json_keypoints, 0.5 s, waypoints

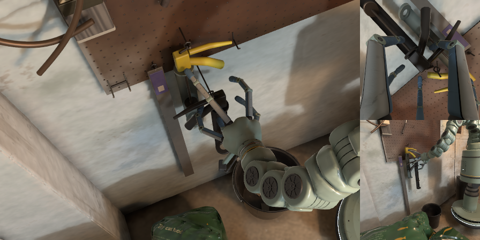R 656 95 938, 66 -67 -34, 11 -36 93, 170, tips 0 -73 192, 47 -15 191, 84 116 167, -34 47 192, -50 -16 191. Camera 414 569 1821, 31 -38 -87, -90 -42 -14
{"arm": {"points": [576.4, 175.5, 978.7, 645.5, 129.7, 850.0, 665.9, 60.7, 1026.0], "thumb": [0.0, -72.5, 191.9], "index": [46.5, -15.1, 191.5], "middle": [84.0, 115.7, 166.6], "ring": [-34.3, 47.1, 191.8], "little": [-50.5, -16.4, 191.4]}}

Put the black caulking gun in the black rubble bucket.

{"arm": {"points": [576.2, 175.8, 978.8, 646.5, 125.9, 860.3, 664.5, 64.9, 1015.7], "thumb": [0.0, -72.8, 191.9], "index": [17.0, -5.1, 186.9], "middle": [84.2, 115.5, 167.0], "ring": [-13.6, 18.5, 188.1], "little": [-18.7, -6.0, 187.4]}}
